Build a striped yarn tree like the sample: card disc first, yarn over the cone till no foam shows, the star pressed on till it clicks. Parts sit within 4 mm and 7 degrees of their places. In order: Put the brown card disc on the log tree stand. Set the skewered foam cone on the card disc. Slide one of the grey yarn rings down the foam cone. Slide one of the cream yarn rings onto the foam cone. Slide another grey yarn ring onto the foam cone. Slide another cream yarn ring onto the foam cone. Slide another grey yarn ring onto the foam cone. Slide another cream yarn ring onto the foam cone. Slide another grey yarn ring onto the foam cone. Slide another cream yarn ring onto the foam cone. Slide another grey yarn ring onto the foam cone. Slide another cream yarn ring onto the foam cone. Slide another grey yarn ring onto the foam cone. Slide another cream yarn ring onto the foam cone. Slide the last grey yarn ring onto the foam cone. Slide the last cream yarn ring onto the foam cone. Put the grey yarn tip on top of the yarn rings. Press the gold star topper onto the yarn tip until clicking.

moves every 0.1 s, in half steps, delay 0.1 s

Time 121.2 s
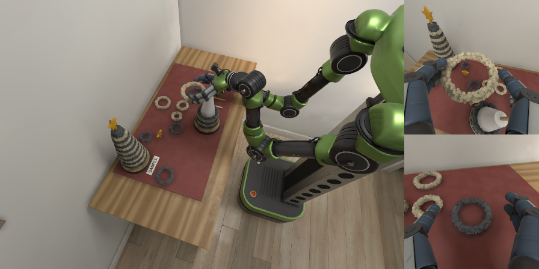C560 R496715457421544543544491589114t500434645i512565646m488565647e628716428 L497644396411545501506509599095t500557646i512450648m488441647e571697356

L596490576501492504500
L581508562
L554512540500496502500
hold
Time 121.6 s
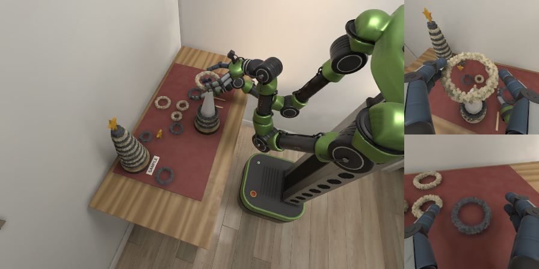C560 R496715457421544543544491589114t500434645i512565646m488565647e628716428 L510644407410544498502509600095t500557646i512450648m488441647e580697365

L511504506
hold
hold
hold
hold
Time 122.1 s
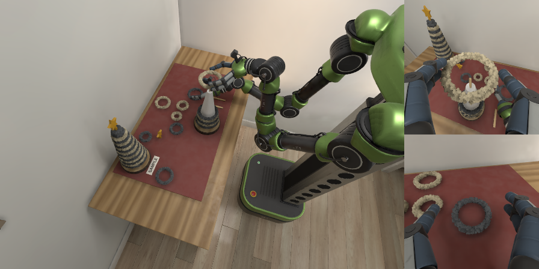C560 R496715457421544543544491589114t500434645i512565646m488565647e627716428 L511644408410544498502509600095t500557646i512450648m488441647e581698365

hold
hold
L501500496
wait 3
R496520501 L503526497
R491540504 L502558500
R487556507 L502598500500500502500
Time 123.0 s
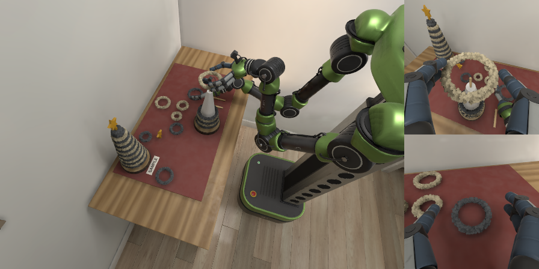C560 R495717457421544543544491589114t500434645i512565646m488565647e628716428 L511647408410544498502509600095t500557646i512450648m488441647e582700363

R487558507 L502624500
R489550504 L502642498
R491538504t500505500i500495500m500497499 L503650497
R494524501t500513500i500487500m500489499 L503650497
